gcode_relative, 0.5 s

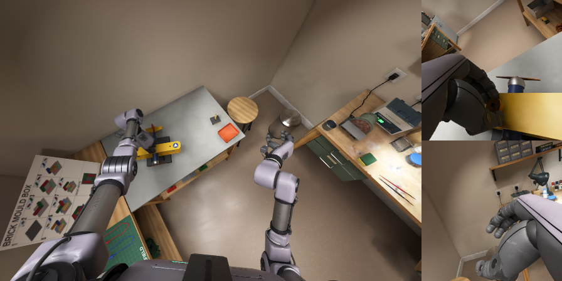R 485 -262 412, 83 7 -56, 22 -96 20, 46, tips 15 16 124, 23 77 126, 5 78 125, -14 78 122, -34 78 109. L 452 398 163, 0 0 -100, 65 76 0, 20, tips 15 -30 124, 22 -64 124, 5 -64 125, -11 -40 64, -27 -38 57. Base. Camera 216 5 984, 36 3 -93, 8 -100 0

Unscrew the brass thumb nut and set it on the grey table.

T1 G91 G1 X0.0 Y0.0 Z0.0 A0.0 B0.0 C0.0 S46.4
T2 G91 G1 X0.0 Y-1.3 Z-0.6 A-0.1 B-0.2 C50.6 S3.7
T2 M100 (thumb) -0.2 -1.8 -0.5
T2 M100 (index) -0.1 2.3 -0.3
T2 M100 (middle) 0.0 1.0 0.4
T2 M100 (ring) -0.1 -0.1 -4.2
T2 M100 (little) -0.1 0.0 -2.8
